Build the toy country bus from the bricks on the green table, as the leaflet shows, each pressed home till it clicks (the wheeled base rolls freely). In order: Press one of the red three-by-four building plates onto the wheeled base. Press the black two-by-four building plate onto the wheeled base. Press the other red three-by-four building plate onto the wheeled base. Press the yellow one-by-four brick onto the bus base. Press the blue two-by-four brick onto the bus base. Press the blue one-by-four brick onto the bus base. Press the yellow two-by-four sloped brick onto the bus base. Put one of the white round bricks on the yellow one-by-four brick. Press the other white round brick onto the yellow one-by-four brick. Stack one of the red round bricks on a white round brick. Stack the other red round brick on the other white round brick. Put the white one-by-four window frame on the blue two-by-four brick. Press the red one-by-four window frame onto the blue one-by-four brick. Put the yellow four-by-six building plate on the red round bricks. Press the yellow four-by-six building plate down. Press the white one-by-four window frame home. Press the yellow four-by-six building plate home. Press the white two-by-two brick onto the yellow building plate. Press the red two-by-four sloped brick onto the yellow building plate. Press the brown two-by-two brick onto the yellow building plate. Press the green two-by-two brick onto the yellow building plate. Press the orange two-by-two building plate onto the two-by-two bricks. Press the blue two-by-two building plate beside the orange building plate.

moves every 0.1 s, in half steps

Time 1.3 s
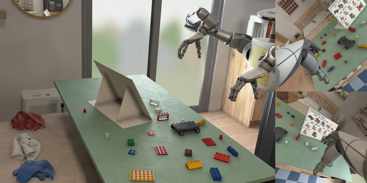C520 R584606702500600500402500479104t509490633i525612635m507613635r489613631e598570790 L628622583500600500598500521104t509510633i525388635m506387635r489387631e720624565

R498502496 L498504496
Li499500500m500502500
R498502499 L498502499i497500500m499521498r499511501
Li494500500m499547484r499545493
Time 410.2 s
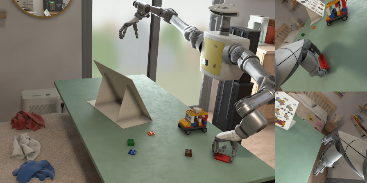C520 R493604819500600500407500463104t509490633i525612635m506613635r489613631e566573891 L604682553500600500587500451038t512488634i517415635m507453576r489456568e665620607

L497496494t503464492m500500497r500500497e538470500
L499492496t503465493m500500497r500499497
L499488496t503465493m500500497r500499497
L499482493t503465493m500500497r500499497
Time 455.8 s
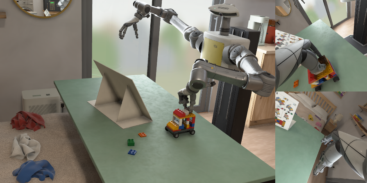C520 R493605819500600500407500463104t509490633i525612635m506613635r489613631e566573891 L574656620511599507540502408014t515469634i516428635m507452567r489454560e654615606

Lt502479493
Lt502479493
Lt502479494
Lt502479494
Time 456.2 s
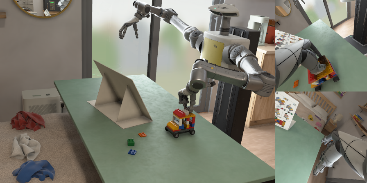C520 R493604819500600500407500463104t509490633i525612635m506613635r489613631e566573891 L574656620511599507540502408013t515469634i516427635m507452567r489454560e654615606

Lt502483495i503516495
Lt501493499i501506499
L497504497t500501500i500499500
hold
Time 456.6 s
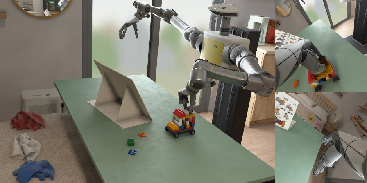C520 R493604819500600500407500463104t509490633i525612635m506613635r489613631e566573891 L574656620511599507540502408015t515471634i516426635m507452567r489454560e654615606

Li500499500
Lt500500499
L497500497t500502500i500498500
L499492496t499507500i500494500m500501503r500501503
L499482496m500501507r500501506
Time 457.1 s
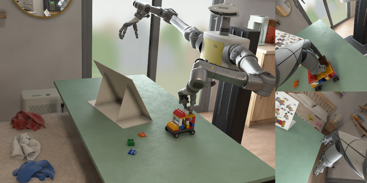C520 R493604819500600500407500463104t509490633i525612635m506613635r489613631e566573891 L574655620511599507540502408020t515474634i516423635m507452568r489454561e655614606

L499480499498500504500t499504500i500498500m500502508r500501506
L499482499495498510500t500501500m499500507r500501506
L499486499494496511500m499500505r500501505
L497486500493496510500m500499504
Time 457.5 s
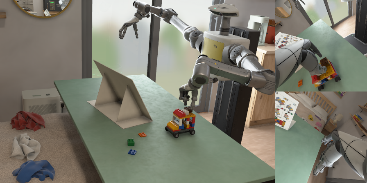C520 R493604819500600500407500463104t509490633i525612635m506613635r489613631e566573891 L574650620506600504541501409025t514478634i516420635m507453578r489456569e658611606

L496490501494496508500
L494492500495496510500
L496496498
hold
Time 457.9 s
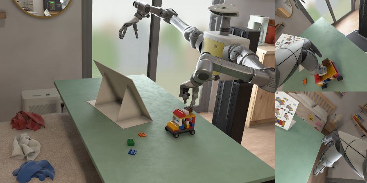C520 R493604819500600500407500463104t509490633i525612635m506613635r489613631e566573891 L574648621500600500543500410025t514478634i516420635m507453580r489456571e661609606

L496504496500500500500
hold
hold
hold
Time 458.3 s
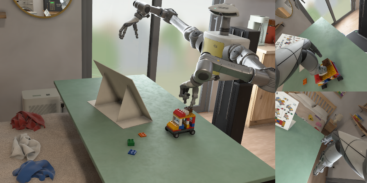C520 R493604819500600500407500463104t509490633i525612635m506613635r489613631e566573891 L573648621500600500543500410025t514478634i516420635m507453580r489456571e661609606

L497510494500502500500
L499518493500504500500
L499522493500506500500
L497524494
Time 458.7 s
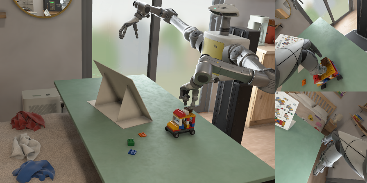C520 R493604819500600500407500463104t509490633i525612635m506613635r489613631e566573891 L574651620500600500540500408025t514478634i516420635m507453580r489456571e661611606

L497524497500502500500
L497520497
L497514497
hold
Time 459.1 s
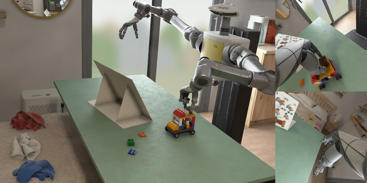C520 R493604819500600500407500463104t509490633i525612635m506613635r489613631e566573891 L574654620500600500540500408025t514478634i516420635m507453580r489456571e661612606

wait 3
Lt500497500i500503500
L496504496t501496500i500505500
Lt501496500i500505500
Lt500496500i500505500
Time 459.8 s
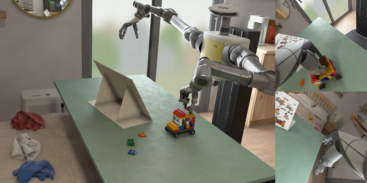C520 R493604819500600500407500463104t509490633i525612635m506613635r489613631e566573891 L574655620500600500540500408019t514474634i516425635m507453580r489456571e661613606

Li500505500
Lt500497500i500505500
Lt500499500i500503500
Lt500493498i501508498m500500498r500500499
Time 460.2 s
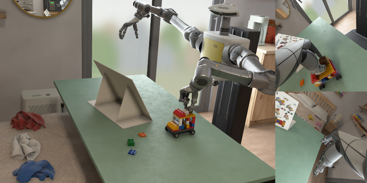C520 R493604819500600500407500463104t509490633i525612635m506613635r489613631e566573891 L574655620500600500540500408016t515473634i516427636m507453580r489456571e661613606

L496504498501498501500t501487497i502514496m500500496r500500497
L496504498501496501500t501485496i502515495
L496502498500496500500t501484496i502515496m500500497r500500497
L496502498500496500500t501483496m500500497r500500497
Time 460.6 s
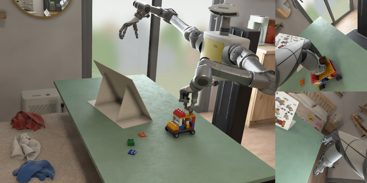C520 R493604819500600500407500463104t509490633i525612635m506613635r489613631e566573891 L574655621500600500541500409015t515472634i516429635m507453576r489456567e661612606

Lt501484496m500500497r500500497
Lt501484496m500500497r500500497
Lt501484496m500500497r500499497
Lt501484496m500500497r500499497
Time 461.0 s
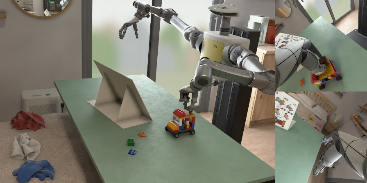C520 R493604819500600500407500463104t509490633i525612635m506613635r489613631e566573891 L573655621500600500542500409014t515471634i516429635m507453572r489456564e661612606

Lt501484496m500500497
Lt501485496m500499497r500499498
Lt501485496
Lt501485496r499499499
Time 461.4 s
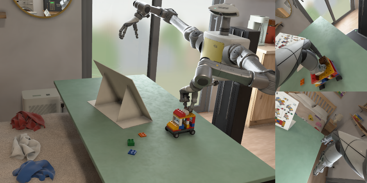C520 R493604819500600500407500463104t509490633i525612635m506613635r489613631e566573891 L574655621500600500542500409015t515471634i516429635m507452568r489454560e661612606

Lt501482495i503518494
L496504498t502478494i504522493
Lt502478493
Lt501477493
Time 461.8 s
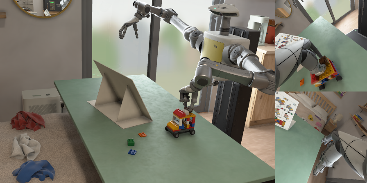C520 R493604819500600500407500463104t509490633i525612635m506613635r489613631e566573891 L573655621500600500542500409015t515471634i517429635m507452568r488454560e661612606

L496504498t502478493
Lt502478493i503522492
L496504498t502478493
L497504497t502478493
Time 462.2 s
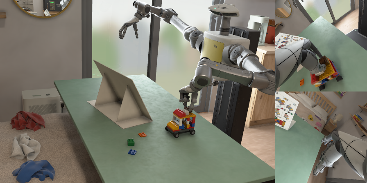C520 R493604819500600500407500463104t509490633i525612635m506613635r489613631e566573891 L573655621500600500542500409014t515471634i517429635m507452568r488454560e661612606

Lt502478494
L497504494t502478494
Lt502478493
Lt502478493
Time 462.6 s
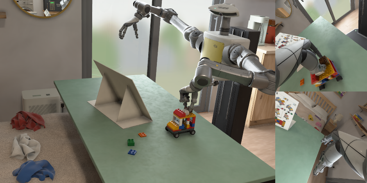C520 R493604819500600500407500463104t509490633i525612635m506613635r489613631e566573891 L573655621500600500542500409014t515471634i517429635m507452568r488454560e661612606

L497506497t502478493
L497508497t502478493
L497510497t502478494
L497514497t502478494
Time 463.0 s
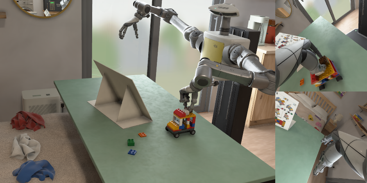C520 R493604819500600500407500463104t509490633i525612635m506613635r489613631e566573891 L574655621500600500542500409014t515471634i517429635m507452568r488454560e662613606

L496518496t502478494
L496520496t502478493
L496520496t502477493
Lt502478493
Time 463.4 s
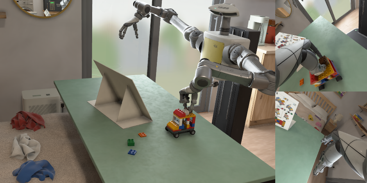C520 R493605819500600500407500463104t509490633i525612635m506613635r489613631e566573891 L573656621499600500543500410014t515471634i517430635m507452568r488454560e662613606

Lt502478493
Lt502478493
Lt503478494i503521493
L497512497t503478494
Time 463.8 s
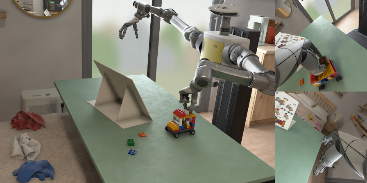C520 R493605819500600500407500463104t509490633i525612635m506613635r489613631e566573891 L573656621499600500543500410014t515471633i517430635m507452568r488454560e661613606

L499506496t503478494
L497504494t503477494
L496504496t503477493i502521493
Lt503478494
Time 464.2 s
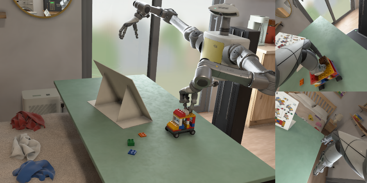C520 R493605819500600500407500463104t509490633i525612635m506613635r489613631e566573891 L573656621500600500542500409014t515471634i516429635m507452568r488454560e661613606

L497504497t503478494
Lt503477493
Lt503477493
Lt503477493
Lt503477493
Lt502483495i503516495
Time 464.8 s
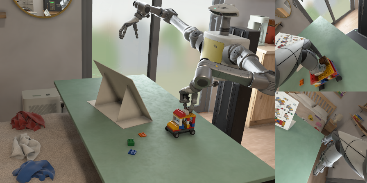C520 R493604819500600500407500463104t509490633i525612635m506613635r489613631e566573891 L573656621500600500542500409014t515471634i516429635m507452568r488454560e661613606

Lt501494499i501506499
L496502496t500501500i500499500
hold
Lt500501500
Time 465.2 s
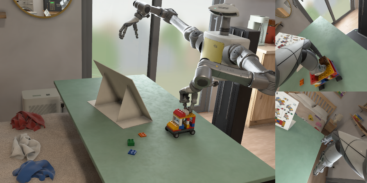C520 R493604819500600500407500463104t509490633i525612635m506613635r489613631e566573891 L573656621500600500542500409017t515473634i516427635m507452568r488454560e661613606

Li500500499
L497498497t500503500i500498500
L497480497t499506500i500493500m500501504r500501503
L496458496500496500500i500493500m500502507r501502506
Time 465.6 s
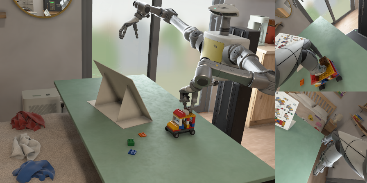C520 R493604819500600500407500463104t509490633i525612635m506613635r489613631e566573891 L573654621500600500542500409022t514476634i516424635m507452569r488454561e661612606

L489440494500486500500t500503500i500496500m499502508r501503507
L476432489500474500500m499500507r500501506
L457438480501466499500r500500505
L439454472501464499500m500499503r500500503
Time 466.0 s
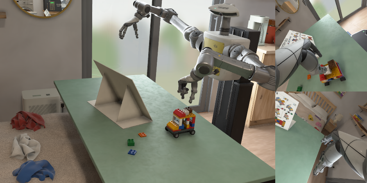C520 R493604819500600500407500463104t509490633i525612635m506613635r489613631e566573891 L569640619500600500557500418026t514479634i516420635m507453578r489456569e660607606

L424474465501462501500e493476498
L417492463500462503500
L415506461499462501500
L415516461499462501500
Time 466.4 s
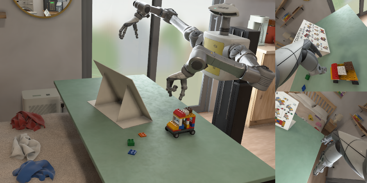C520 R493604819500600500407500463104t509490633i525612635m506613635r489613631e566573891 L553636613501600501577500436027t514479634i516420635m507453580r489457571e648608606

L417522460499462501500
L417526463498464504500
L417530463498464504500
L418532461499462501500
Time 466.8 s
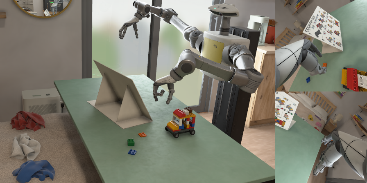C520 R493604819500600500407500463104t509490633i525612635m506613635r489613631e566573891 L536641606501600501591500459027t514479634i516420635m507453580r489457571e635612608

L419534463499462501500
L424534465497466503500
L436532469497470503500
L450524475497476503500
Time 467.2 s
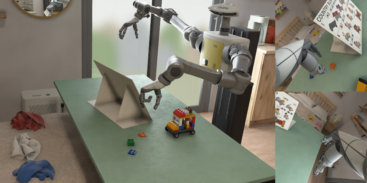C520 R493605819500600500407500463104t509490633i525612635m506613635r489613631e566573891 L521647599500600501598500482027t514479634i516420635m507453580r489457571e623616612

L471516483
L486510491499496501500
hold
hold
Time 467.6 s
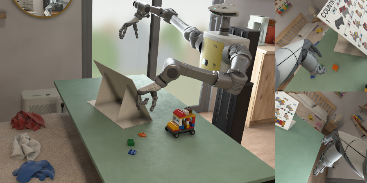C520 R493604819500600500407500463104t509490633i525612635m506613635r489613631e566573891 L517648598500600500599500488027t514479634i516420635m507453580r489457571e621616613

hold
hold
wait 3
B500504500
B499517499
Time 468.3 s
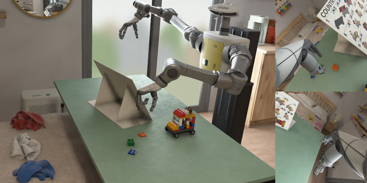C520 R493605819500600500407500463104t509490633i525612635m506613635r489613631e567573891 L518648598500600500599500488027t514479634i516420635m507453580r489457571e621617612

L498506491 B499532497
B498542496
B498544496
B498537497
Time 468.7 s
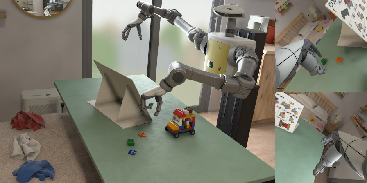C520 R501604805500600500407500463104t509490633i525612635m506613635r489613631e574573877 L523649583500600500599500487027t514479634i516420635m507453580r489457571e626617598

B499521498
hold
hold
hold
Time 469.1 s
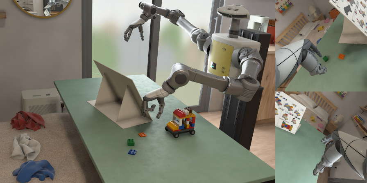C520 R503604801500600500407500464104t509490633i525612635m506613635r489613631e577573873 L524648580500600500599501486027t514479634i516420635m507453580r489457571e627617593

hold
hold
hold
hold
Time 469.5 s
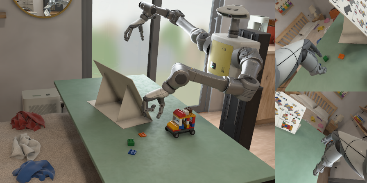C520 R503604801500600500407500464104t509490633i525612635m506613635r489613631e577573873 L524649580500600500599500487027t514479634i516420635m507453580r489457571e628617593

hold
hold
hold
R497502494 L485518493500492500500
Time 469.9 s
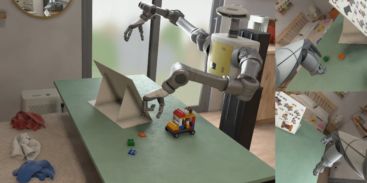C520 R503605802500600500407500464104t509490633i525612635m506613635r489613631e577573873 L524648580500600500599500487027t514479634i516420635m507453580r489457571e628617593

L469532488500484500500
L452548482500476500500
L443558477500470500500
L440560477500468500500
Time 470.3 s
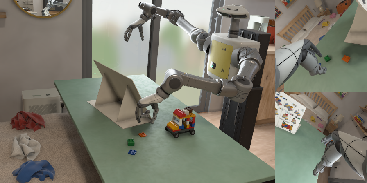C520 R503605801500600500407500464104t509490633i525612635m506613635r489613631e577573873 L516657577500600501600500503027t514479634i516420635m507453580r489457571e620620597

L443556477499470501500
L454544480497476500500
L466532485497484500500
L480520488499492501500
